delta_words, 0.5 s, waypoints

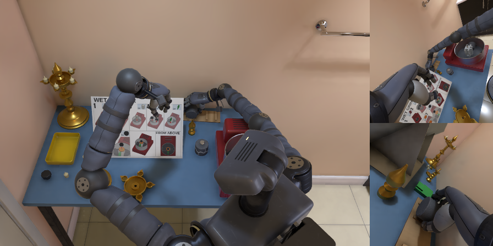R 67 1217 1174, -29 95 11, -96 -29 3, 56, tips 15 9 124, 21 80 126, 4 80 126, -13 78 122, -27 76 109. L -62 796 764, 0 100 0, -61 0 -79, 20, tips 15 -30 124, 24 -65 125, 6 -65 125, -10 -41 66, -22 -39 59. Base. Camera 1254, 2 75 67, 100 -3 0

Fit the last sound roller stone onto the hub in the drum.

R right 1 up 4 tipaway 0 close 19t504551484i500473494m500484496r501495499l500499500 L left 5 down 1 near 2 tipaway 0 open 1t500500500m500500500r500500500l500500499 B500500500
